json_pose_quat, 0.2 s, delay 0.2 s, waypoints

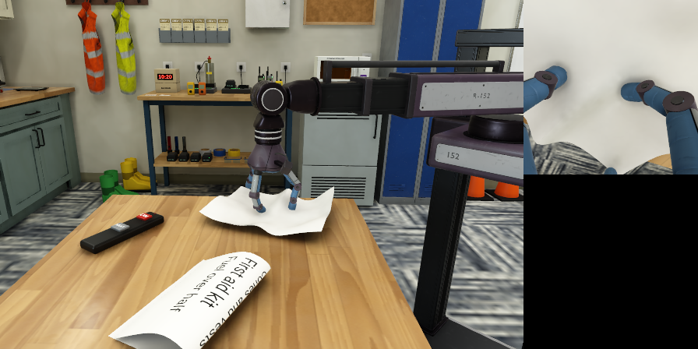R 571 -305 914, 0 0 -100, 66 -75 0, 108, tips 0 -55 146, 17 10 145, -95 55 129. Camera 1148 289 1260, -65 -69 -31, -73 68 1
{"arm": {"position": [0.571, -0.305, 0.914], "rotation": [0.002, -0.935, -0.355, -0.003], "gripper": 0.108, "thumb": [0.000, -0.055, 0.146], "index": [0.017, 0.010, 0.145], "middle": [-0.095, 0.055, 0.129]}}

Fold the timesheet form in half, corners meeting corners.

{"arm": {"position": [0.570, -0.305, 0.951], "rotation": [0.000, -0.936, -0.352, 0.002], "gripper": 0.109, "thumb": [0.000, -0.056, 0.146], "index": [0.018, 0.010, 0.147], "middle": [-0.098, 0.056, 0.126]}}
